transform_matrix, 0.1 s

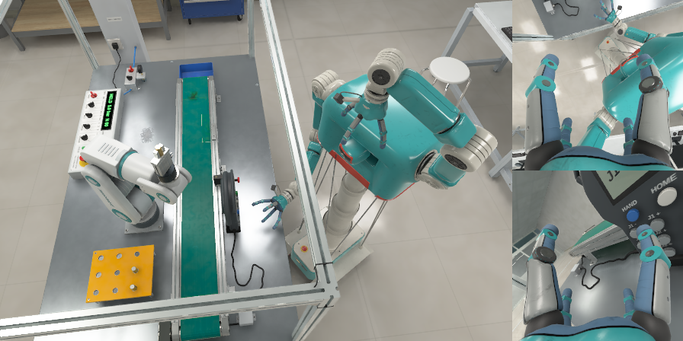R 446 -138 152, 100 5 -4, -3 -10 -99, 126, tips 0 -73 123, 73 0 123, 0 73 123, -73 0 123. L 274 77 851, 0 0 -100, 0 -100 0, 126, tips 0 73 123, 73 0 123, 0 -73 123, -73 0 123. Camera 885 399 1596, -32 -44 -84, -80 60 -1
right matrix: 0.058 -0.032 0.998 0.446 -0.994 -0.098 0.054 -0.138 0.096 -0.995 -0.038 0.152; gripper: 0.126; thumb: 0.000 -0.073 0.123; index: 0.073 0.000 0.123; middle: 0.000 0.073 0.123; ring: -0.073 0.000 0.123
left matrix: 1.000 0.000 -0.001 0.274 0.000 -1.000 -0.001 0.077 -0.001 0.001 -1.000 0.851; gripper: 0.126; thumb: 0.000 0.073 0.123; index: 0.073 0.000 0.123; middle: 0.000 -0.073 0.123; ring: -0.073 0.000 0.123

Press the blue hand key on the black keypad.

right matrix: 0.058 -0.030 0.998 0.424 -0.994 -0.098 0.055 -0.139 0.096 -0.995 -0.035 0.153
left matrix: 1.000 -0.001 0.000 0.274 -0.001 -1.000 -0.001 0.077 0.000 0.001 -1.000 0.851
